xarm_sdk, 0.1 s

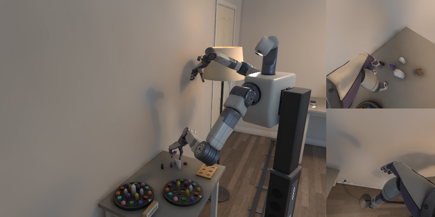R 605 -54 572, 0 0 -100, 100 0 0, 96, tips 15 -12 123, 21 106 124, 4 106 125, -13 107 122, -28 104 102. L 472 303 106, -1 0 -100, -95 -32 1, 27, tips 15 -18 125, 15 -76 125, 6 -43 74, -10 -41 66, -21 -39 60. Camera -529 1269 886, 72 -62 -30, -66 -75 -2
right.set_servo_cartesian([605.3, -53.8, 572.2, 180.0, 0.1, 90.0])
right.set_gripper_position(850)
right.move_thumb(15.0, -12.0, 123.1)
right.move_index(21.1, 105.6, 124.2)
right.move_middle(4.0, 106.3, 125.3)
right.move_ring(-12.5, 106.7, 121.6)
right.move_little(-28.1, 104.4, 102.2)
left.set_servo_cartesian([472.2, 303.4, 106.3, 179.6, 0.0, -71.2])
left.set_gripper_position(242)
left.move_thumb(15.0, -17.5, 124.6)
left.move_index(15.4, -76.2, 124.9)
left.move_middle(5.9, -43.5, 74.1)
left.move_ring(-9.8, -40.7, 66.5)
left.move_little(-21.0, -39.4, 59.7)

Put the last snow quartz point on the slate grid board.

right.set_servo_cartesian([605.4, -53.9, 572.1, 180.0, 0.0, 89.9])
left.set_servo_cartesian([516.3, 266.6, 104.3, 179.7, 0.0, -71.2])
left.set_gripper_position(243)
left.move_thumb(15.1, -17.6, 124.6)
left.move_index(15.5, -76.5, 124.9)
left.move_middle(6.0, -44.0, 74.5)
left.move_little(-20.7, -39.4, 59.9)
